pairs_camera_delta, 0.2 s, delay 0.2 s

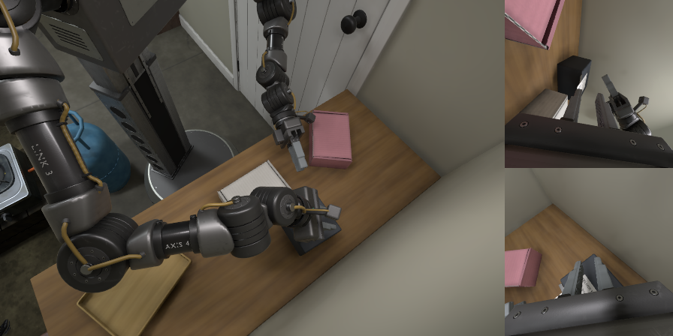R 185 126 635, 70 27 66, 4 91 -41, 22. L 134 -7 725, 29 93 -20, 8 -23 -97, 26. Base. Camera 767, 2 -42 -91

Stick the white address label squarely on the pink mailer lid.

R: position x=+0 y=+1 z=+0 | L: position x=+1 y=+20 z=+16 rotation rx=+0.1 ry=+6.8 rz=+15.3 | base forward=+0 left=+0 turn_left=+0.0
